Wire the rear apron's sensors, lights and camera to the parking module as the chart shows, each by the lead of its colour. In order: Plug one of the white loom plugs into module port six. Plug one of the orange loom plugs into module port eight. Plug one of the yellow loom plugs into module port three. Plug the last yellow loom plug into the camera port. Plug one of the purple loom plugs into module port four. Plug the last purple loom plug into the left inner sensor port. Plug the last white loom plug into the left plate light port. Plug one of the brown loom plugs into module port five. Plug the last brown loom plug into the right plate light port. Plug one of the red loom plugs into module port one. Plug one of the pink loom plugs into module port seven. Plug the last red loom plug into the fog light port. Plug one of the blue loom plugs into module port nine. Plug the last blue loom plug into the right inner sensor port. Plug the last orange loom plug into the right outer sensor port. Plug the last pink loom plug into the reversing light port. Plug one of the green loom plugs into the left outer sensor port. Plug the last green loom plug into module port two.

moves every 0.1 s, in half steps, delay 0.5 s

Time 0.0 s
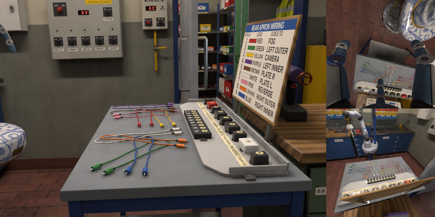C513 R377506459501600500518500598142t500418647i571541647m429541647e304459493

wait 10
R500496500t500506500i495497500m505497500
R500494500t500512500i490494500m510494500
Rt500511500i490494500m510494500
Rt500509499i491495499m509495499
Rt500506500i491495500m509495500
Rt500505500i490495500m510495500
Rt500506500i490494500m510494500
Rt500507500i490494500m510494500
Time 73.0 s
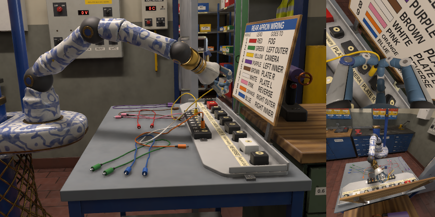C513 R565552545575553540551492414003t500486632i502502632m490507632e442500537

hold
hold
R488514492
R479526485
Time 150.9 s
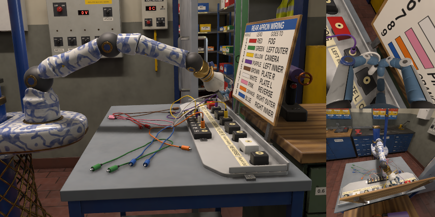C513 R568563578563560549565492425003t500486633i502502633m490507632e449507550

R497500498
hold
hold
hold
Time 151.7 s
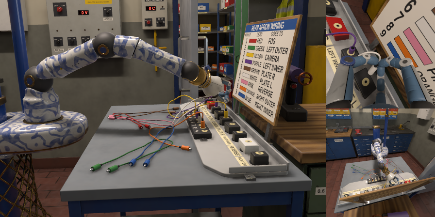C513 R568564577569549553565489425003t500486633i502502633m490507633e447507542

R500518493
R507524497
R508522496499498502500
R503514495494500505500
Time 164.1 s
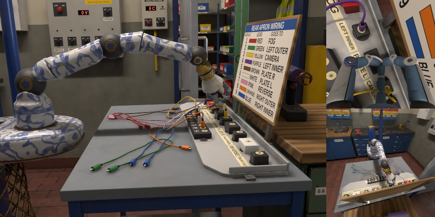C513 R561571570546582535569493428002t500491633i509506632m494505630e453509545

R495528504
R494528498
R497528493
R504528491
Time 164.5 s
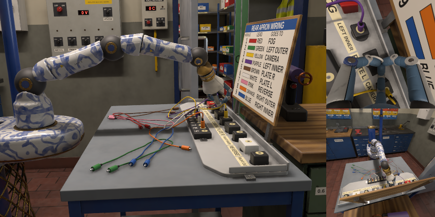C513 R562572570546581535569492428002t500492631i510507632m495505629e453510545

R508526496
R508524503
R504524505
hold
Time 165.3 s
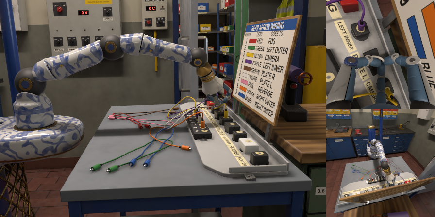C513 R562572570546582535569492428003t500492630i512507632m495504630e453509545

R502494501i493496497
Rt500500499i497498498m499500500
R502500501t500494500i504501499m493504501
Rt500489501i508504500m489506502
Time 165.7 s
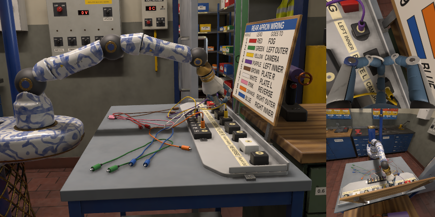C513 R562572570545582535569493428002t500492632i511506632m495504630e453509545

Rt500490501i508504500m489506502
Rt500492500m492505502
Rt500495499m495503500
Rm497502500
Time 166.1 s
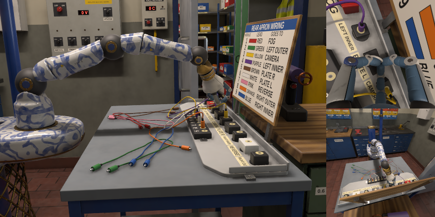C513 R562571570545582535569493428005t500489632i510506632m492504631e453509545

hold
hold
R497496498t500499501m501500500
R479478488t500500501
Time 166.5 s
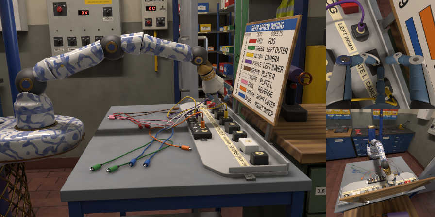C513 R562571570545582535569493428025t500479632i517510632m481511633e453509545

R458460476
R430450464t500501501m502499500
R412454459t500502500
R409464460
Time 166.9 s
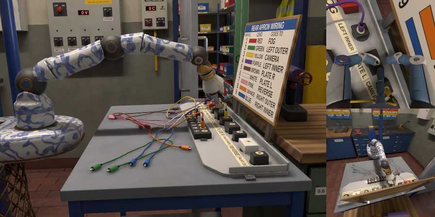C513 R562571570545582535569493428027t500478632i517510632m480511633e453509545

R418476464m501499500
R451488479
hold
hold
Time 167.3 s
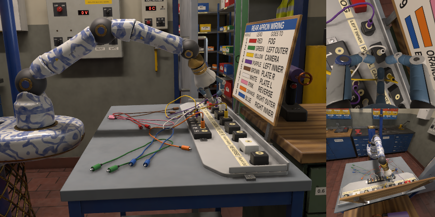C513 R548562563546582535568492428026t500479633i517510632m482511633e441488540

hold
hold
B499500498
B499501497
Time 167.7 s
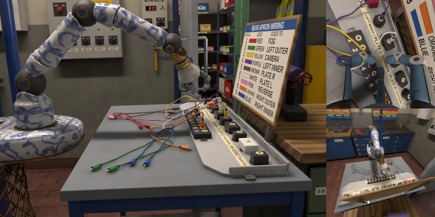C513 R537558558546582535569492428024t500480633i517510632m483510633e432478537

hold
R500500500
hold
hold
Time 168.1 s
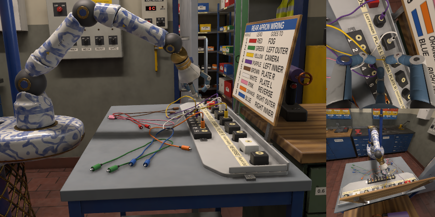C513 R537559558545582535569493428024t500480633i517510632m483510633e432479537

hold
R527494511t500502500i498499500m502499500
R553490522t500501499i499499499m502499499
R567496529t500502499i496498498m504498498
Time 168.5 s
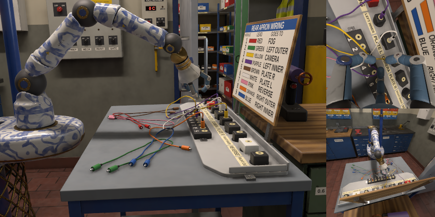C513 R537559557545582535568493427024t500480633i517510632m483510633e432479537

R567498529t500499500i500500501m501500500
R557502527t500502499i498499499m502499499
R541508518t500501501i500500501m500500501
R522506510t500501500i499499500m501499500
R508502503t500502500i497498499m503498499
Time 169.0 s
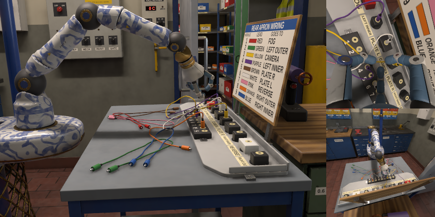C513 R544558560545582535569493427021t500481632i516509632m484509632e439486540

Rt500501501i500500501m499500501
Rt500500501
R500502500
R505514503501498498500
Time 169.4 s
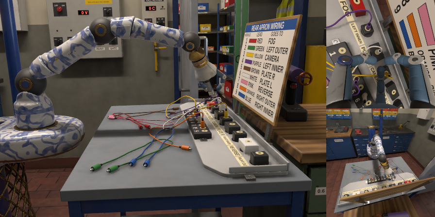C513 R555559565545582534568493427018t500482632i515509632m486508632e446496543

R513526506
R513524506
R510516507
R510518510
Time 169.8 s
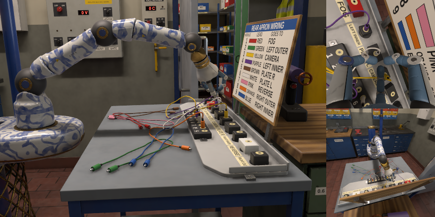C513 R556559565545582535568493427017t500483633i514508633m486508632e446496543

R514526512
R517528511
R515524510
R508518506
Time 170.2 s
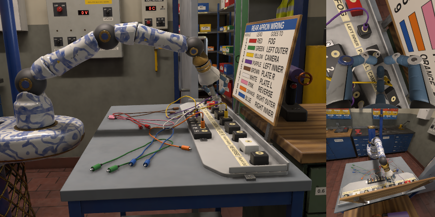C513 R558563567545582535569493428018t500483633i515508633m485508633e449501543

R502512501t500503500i497499500m503499500
R500506500t500505500i495497500m505498500
R500502500t500505500m505497500
Rt500505500i495497500m505497500
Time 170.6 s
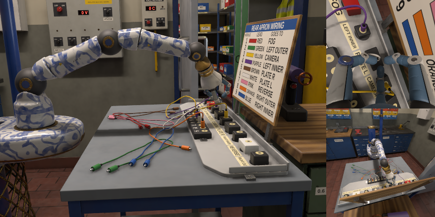C513 R561568569545582535569493428018t500483633i515508633m485508633e452508544

Rt500505500i495497500m505497500
Rt500505500i495497500m505497500
Rt500499499i495497499m501499499
Rt500503498i497498498m503498498
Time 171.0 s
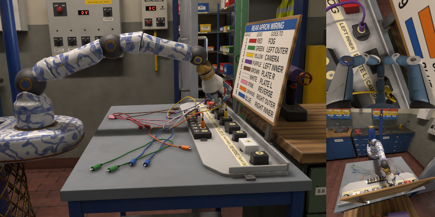C513 R561571570546582535569493428011t500486633i512507633m488507633e452508544

Rt500505497i494497495m505497496
Rt500506497
Rm505497497
hold
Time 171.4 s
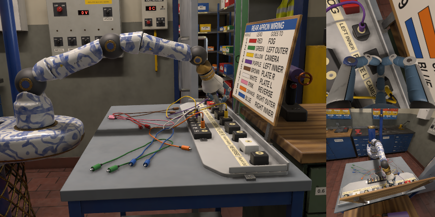C513 R561570570546582535569493428003t500490634i508505635m492505634e452508544

hold
R498508499t500505497i494496495m505497497
R497514498
R498518496
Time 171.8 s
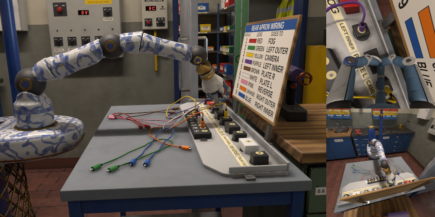C513 R561571570546582535569493428002t500490633i508505634m493504632e452508544

R502522497
R507526500
R507526505
R503528507
R499528509499500502500
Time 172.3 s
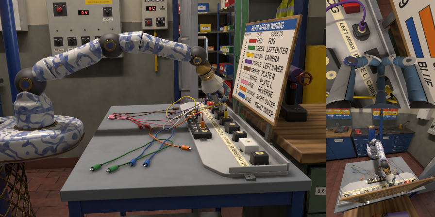C513 R561571569546581535569492428002t500490633i509504633m494504632e452507544

R495528504
R493528500
R498528496
R503526495
